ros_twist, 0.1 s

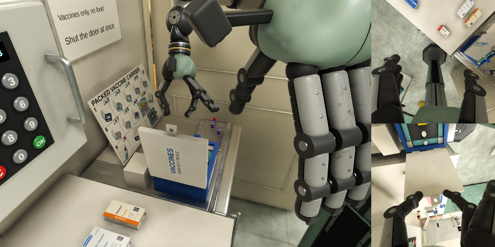R 408 -296 352, 18 44 -88, -81 57 12, 41, tips 0 -30 145, 23 102 129, 0 28 147, -23 103 129. L 407 62 526, 0 0 -100, 0 -100 0, 126, tips 0 76 145, 23 -74 147, 0 -74 147, -23 -74 147. Base. Camera 547 202 665, -26 -78 -57, -95 31 1

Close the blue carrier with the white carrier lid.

right_twist: {linear: {x: 0.051, y: 0.085, z: 0.034}, angular: {x: 0.15, y: -0.16, z: -0.08}}
right_gripper: {position: 0.042}
right_thumb: {thumb_x: 0.000, thumb_y: 0.000, thumb_z: 0.000}
right_index: {index_x: 0.000, index_y: 0.000, index_z: 0.000}
right_middle: {middle_x: 0.000, middle_y: 0.000, middle_z: 0.000}
right_ring: {ring_x: 0.000, ring_y: 0.000, ring_z: 0.000}
left_twist: {linear: {x: 0.000, y: 0.000, z: 0.000}, angular: {x: 0.00, y: 0.00, z: 0.00}}
left_gripper: {position: 0.126}
left_thumb: {thumb_x: 0.000, thumb_y: 0.000, thumb_z: 0.000}
left_index: {index_x: 0.000, index_y: 0.000, index_z: 0.000}
left_middle: {middle_x: 0.000, middle_y: 0.000, middle_z: 0.000}
left_ring: {ring_x: 0.000, ring_y: 0.000, ring_z: 0.000}
cmd_vel: {linear: {x: 0.000, y: 0.000}, angular: {z: 0.00}}
